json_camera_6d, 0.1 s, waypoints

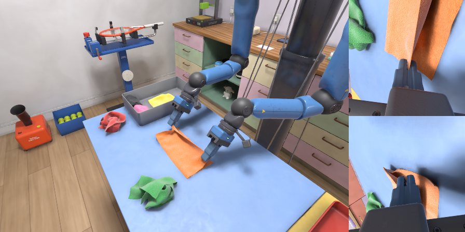R -13 32 875, -51 85 14, 60 23 76, 2. L 119 155 716, -54 82 19, 65 27 71, 2. Base. Camera 607, -3 -79 -62
{"right": {"position": [-0.013, 0.032, 0.875], "rotation": [-0.615, -0.472, 0.632, 0.604, 0.233, 0.762], "gripper": 0.002}, "left": {"position": [0.119, 0.155, 0.716], "rotation": [-0.531, -0.503, 0.682, 0.654, 0.268, 0.707], "gripper": 0.002}, "base": [0.000, 0.000, 0.000]}

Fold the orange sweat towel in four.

{"right": {"position": [-0.008, 0.035, 0.882], "rotation": [-0.610, -0.472, 0.637, 0.599, 0.253, 0.760], "gripper": 0.004}, "left": {"position": [0.124, 0.157, 0.721], "rotation": [-0.536, -0.503, 0.678, 0.641, 0.281, 0.715], "gripper": 0.000}, "base": [0.000, 0.000, -0.001]}
